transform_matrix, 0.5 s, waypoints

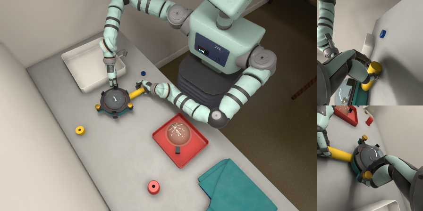R 495 -324 88, -1 -1 -100, 76 65 -1, 19, tips 13 24 104, 18 55 105, 3 55 105. L 411 -214 23, 36 -39 -84, 19 92 -35, 25, tips 11 -20 104, 17 -58 105, 2 -58 105. Base. Camera 816 268 979, -37 -31 -88, -66 75 1
right matrix: -0.648 0.761 -0.008 0.495 0.761 0.648 -0.011 -0.324 -0.003 -0.013 -1.000 0.088; gripper: 0.019; thumb: 0.013 0.024 0.104; index: 0.018 0.055 0.105; middle: 0.003 0.055 0.105
left matrix: -0.912 0.190 0.363 0.411 0.034 0.918 -0.395 -0.214 -0.408 -0.348 -0.844 0.023; gripper: 0.025; thumb: 0.011 -0.020 0.104; index: 0.017 -0.058 0.105; middle: 0.002 -0.058 0.105
base: 0.000 0.000 0.000

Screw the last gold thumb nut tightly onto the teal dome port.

right matrix: 0.221 0.975 -0.007 0.496 0.975 -0.221 -0.002 -0.322 -0.004 -0.006 -1.000 0.087; gripper: 0.004; thumb: 0.014 0.039 0.100; index: 0.017 0.045 0.102; middle: 0.003 0.049 0.103
left matrix: -0.914 0.182 0.363 0.412 0.028 0.920 -0.391 -0.214 -0.405 -0.347 -0.846 0.022; gripper: 0.010; thumb: 0.021 -0.071 0.068; index: 0.017 -0.019 0.083; middle: 0.005 -0.033 0.092
